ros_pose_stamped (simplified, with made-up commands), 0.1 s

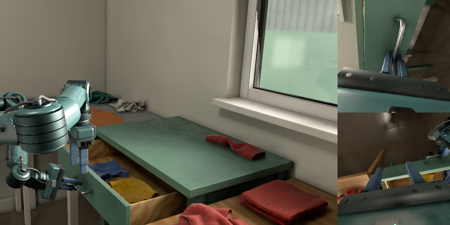R 419 -204 900, 0 0 -100, 1 100 0, 60. L 496 22 727, 93 1 -37, -37 0 -93, 10. Base. Camera 84 -1106 1291, 56 79 -24, 82 -57 4
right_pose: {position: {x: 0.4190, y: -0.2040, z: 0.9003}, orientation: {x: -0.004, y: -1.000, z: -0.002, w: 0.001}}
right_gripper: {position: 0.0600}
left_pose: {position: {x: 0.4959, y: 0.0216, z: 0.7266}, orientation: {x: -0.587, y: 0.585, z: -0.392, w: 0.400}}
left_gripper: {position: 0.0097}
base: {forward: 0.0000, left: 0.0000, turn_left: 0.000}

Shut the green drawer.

right_pose: {position: {x: 0.4195, y: -0.2041, z: 0.8999}, orientation: {x: -0.004, y: -1.000, z: -0.002, w: 0.001}}
left_pose: {position: {x: 0.5243, y: 0.0218, z: 0.7266}, orientation: {x: -0.585, y: 0.585, z: -0.393, w: 0.402}}
left_gripper: {position: 0.0002}
base: {forward: -0.0001, left: 0.0000, turn_left: 0.000}
